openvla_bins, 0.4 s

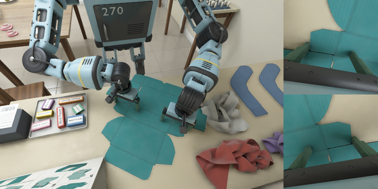R -76 48 724, 2 61 79, -91 -32 27, 110. L 152 134 666, -7 57 82, -92 -36 18, 110. Base. Camera 627, 2 -59 -80

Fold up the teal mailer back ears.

123 131 126 128 124 122 255 127 128 128 127 126 124 255 128 128 128
